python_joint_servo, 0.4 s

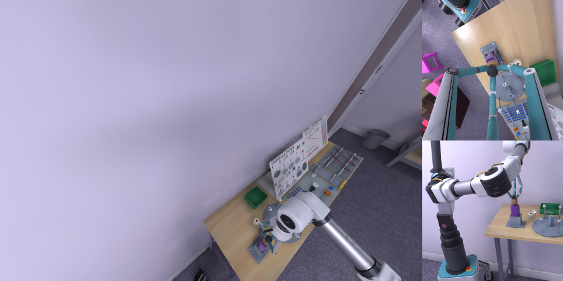R joints 115 39 -84 105 -75 102 -126, 476 -90 201, 0 0 -100, 97 25 0, 21, tips 0 -17 198, 15 8 199, -14 9 199. Torso joints 221. Base. Camera 195 38 968, 61 40 -68, 55 -84 -1
arm.servo_j([2.000, 0.680, -1.462, 1.835, -1.304, 1.784, -2.205])
arm.gripper.move(0.021)
arm.move_thumb(0.000, -0.017, 0.198)
arm.move_index(0.015, 0.008, 0.199)
arm.move_middle(-0.014, 0.009, 0.199)
torso.move(0.221)
base.move(0.000, 0.000, 0.000)

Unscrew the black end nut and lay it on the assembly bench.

arm.servo_j([1.962, 0.678, -1.411, 1.839, -1.325, 1.812, -2.759])
arm.gripper.move(0.006)
arm.move_thumb(0.000, 0.000, 0.193)
arm.move_index(-0.009, -0.005, 0.189)
arm.move_middle(0.008, -0.005, 0.189)
